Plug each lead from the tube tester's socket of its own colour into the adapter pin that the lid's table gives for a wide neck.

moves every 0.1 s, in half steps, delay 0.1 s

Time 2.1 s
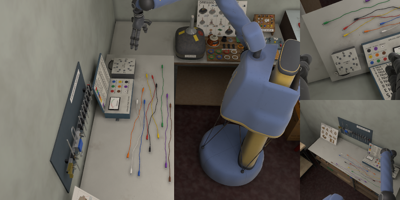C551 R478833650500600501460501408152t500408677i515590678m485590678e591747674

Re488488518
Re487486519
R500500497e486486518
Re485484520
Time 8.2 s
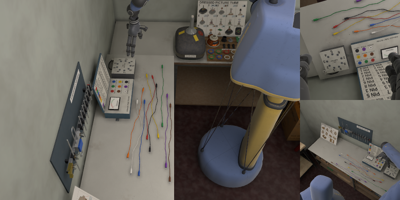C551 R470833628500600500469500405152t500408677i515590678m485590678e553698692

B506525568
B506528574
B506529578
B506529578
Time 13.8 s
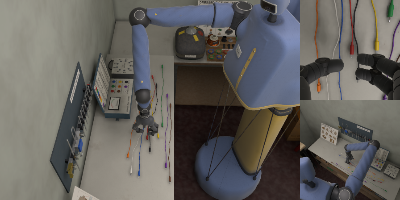C551 R488909513500600500600500491022t500477659i515521660m485521660e485757601

R511532519501498502500
R509542523501498502500e500568532
R507546517
R506544513500498500500
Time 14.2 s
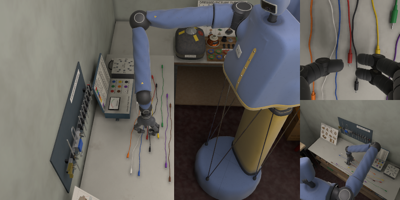C551 R490917518500600500600500493022t500477659i515521660m485521660e485764604

R504530502
R504520499
R503508498
hold
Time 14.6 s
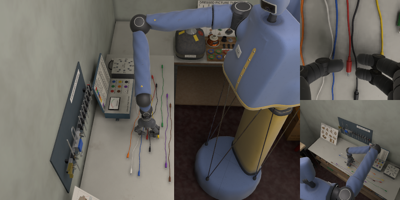C551 R491923519500600500600500494022t500477659i515521660m485521660e485771605

hold
R500498500
R501500502
R502502503
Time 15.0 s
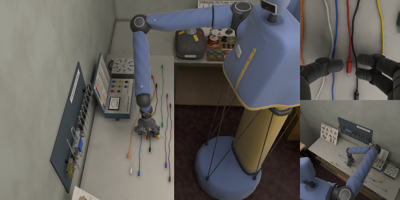C551 R491924519500600500600500494022t500477659i515521660m485521660e485771605

R501504502
R500508500
R502510499
R504510499
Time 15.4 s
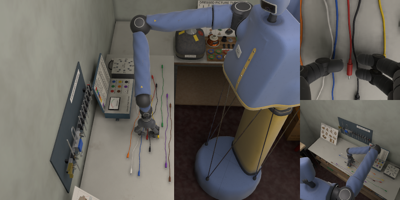C551 R490925519500600500600500494022t500477659i515521660m485521660e485772606

R504508499
R502508499
R502510499
R503510498
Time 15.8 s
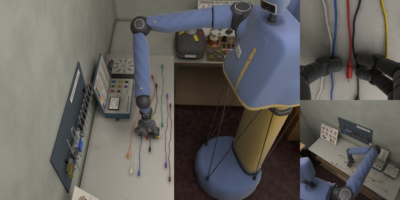C551 R490928519500600500600500494022t500477659i515521660m485521659e485774605

R502496499
Rm500501503
hold
Rm500500501
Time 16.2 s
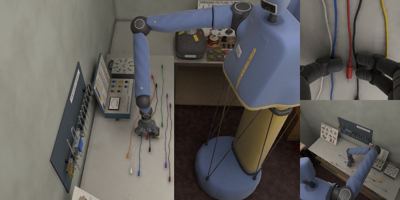C551 R491928519500600500600500494022t500477659i515521660m485521659e485775606

R502498499
hold
hold
R502496499
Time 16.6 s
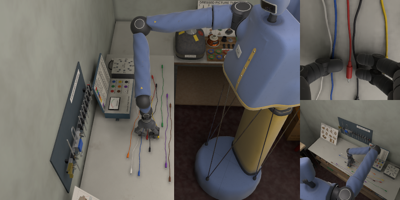C551 R491927519500600500600500494022t500477659i515521660m485521660e485774606

R503494498t500505500i500496501m500496501
Rm500495500
Ri500495500m500495500
Rt500503500i500494500m500494500
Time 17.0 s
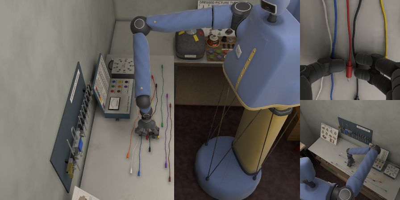C551 R491927519500600500600500494015t500481659i515518661m485518660e485774605

Rt500503500i500494500m500495500
Rt500503500i500495500m500495500
Rt500504500i500494500m500495500
R502498499t500504500i500494500m500495500
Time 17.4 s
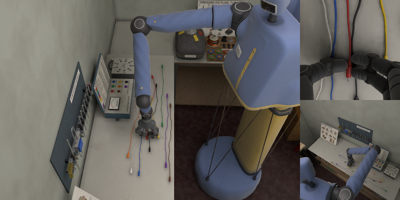C551 R491927519500600500600500494006t500484659i515512660m485512660e485774605

Rt500499500i500495500m500499500
Ri500494499m500500499
Rt500501499i500499499m500498499
Rt500507496i500496497m500495497
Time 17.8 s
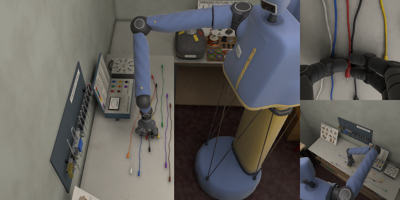C551 R491927519500600500600500494003t500484659i515506660m485511660e485774605

Rt500513493i500493495m500490495
Rt500516490i500489493m500487493
Rt500516490
Rt500516490m500486493
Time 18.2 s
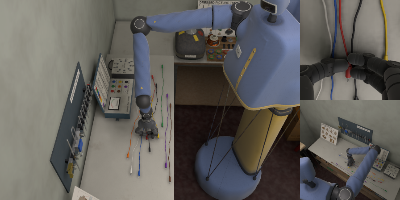C551 R491927519500600500600500494000t500485659i515504659m485511660e485774605

R502494499
R502490499
R502484499t500516489i500490494m500485492
R503478500
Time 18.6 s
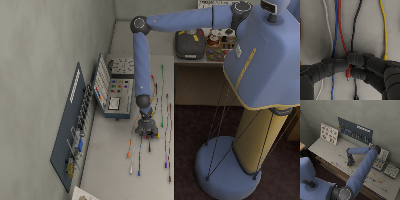C551 R490926519500600500600500494000t500486660i515504659m485511661e485774606

R502474499
R503470498
R502474496
hold
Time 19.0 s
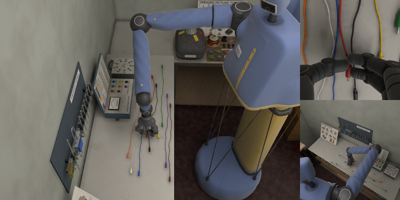C551 R491921519500600500600500494000t500486660i515504659m485511661e485771607

R502496499
hold
hold
hold
R503476498
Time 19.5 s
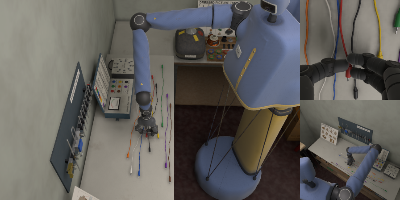C551 R490920519500600500600500494000t500486660i515504659m485511661e485770607

R503454498498502501500
R502434499490514497500e500466552
R499424498481530494500e503472581
R496414491475542489500e507484600
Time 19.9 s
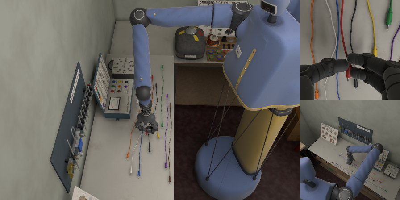C551 R490910519501600495599499487000t500486660i515504659m485511661e485765612

R493412480471546486500e512494604
R494422475471548484500e517510603
R491420470470550482500e519512597
R494430470471550479500e521522588
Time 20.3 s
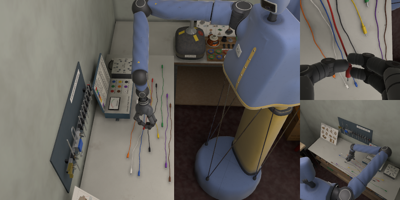C551 R489892514505597474588483456000t500486660i515504659m485511661e487762633

R492434469472548478500e523528584
R491434467471548476500e524530579
R492438469470548475500e525532573
R494440470470546472500
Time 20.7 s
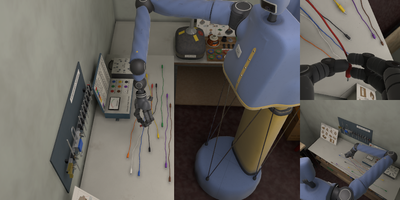C551 R487878507507588453563460434000t500486660i515504659m485511661e491766649

R492440469472544471500
R493442466471544469500
R493444466470544468500
R495444469471542466500
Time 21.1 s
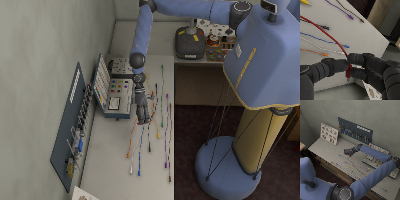C551 R485866500506575434528435429000t500486660i515504659m485511661e496774661

R495442469470540465500e526546540
R494442467469538463500e525546536
R493442466469538463500e525550531
R493442466469536463500e523550525
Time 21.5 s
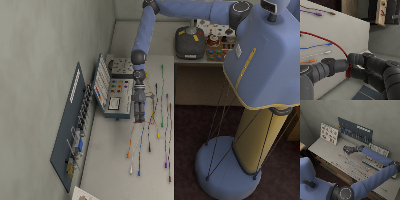C551 R483853493502559419489420442000t500486660i515504659m485511661e501783668

R495440465468534462500
R496438463467532460500
R495436462467532460500
R495434462467530460500
